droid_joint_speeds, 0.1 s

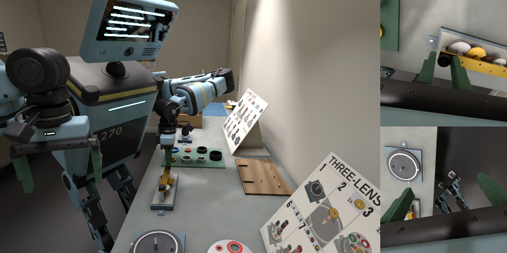R joints 145 68 -95 110 -71 107 -99, 421 -368 268, 0 0 -100, -60 -80 0, 110. L joints 129 22 -103 132 94 -76 145, 308 56 90, 0 0 -100, 59 -80 0, 27. Torso joints 420. Base. Camera 836 -526 514, -56 76 -34, 81 59 1

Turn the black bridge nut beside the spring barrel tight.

[0.00, 0.00, 0.00, 0.00, 0.00, 0.00, 0.00, 0.00, -0.01, -0.01, -0.01, -0.01, -0.01, -0.01, 0.07, 0.76, 0.001, 0.000, 0.000, 0.00]
